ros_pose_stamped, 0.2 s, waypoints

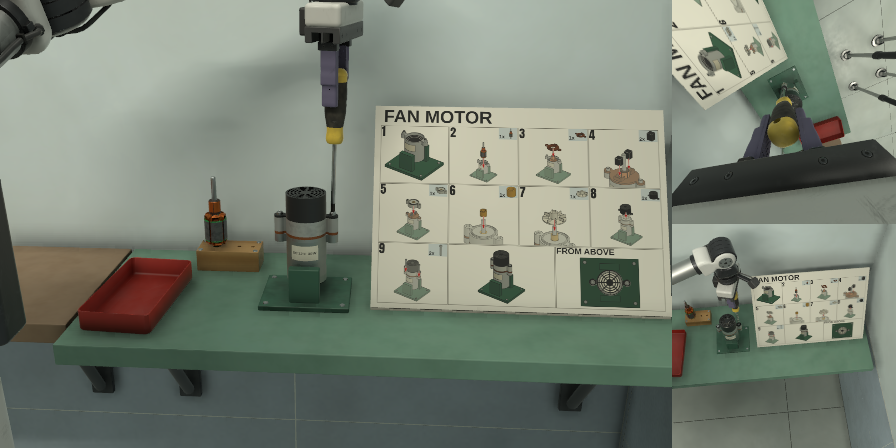R 696 -366 300, 0 0 -100, -97 24 0, 33. Camera -285 -422 472, 94 5 -34, 6 -100 0
pose: {position: {x: 0.6958, y: -0.3663, z: 0.2996}, orientation: {x: -0.617, y: 0.787, z: 0.001, w: 0.002}}
gripper: {position: 0.0327}

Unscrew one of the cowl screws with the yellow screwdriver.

pose: {position: {x: 0.6969, y: -0.3654, z: 0.2976}, orientation: {x: -0.802, y: 0.597, z: 0.001, w: 0.002}}
gripper: {position: 0.0236}
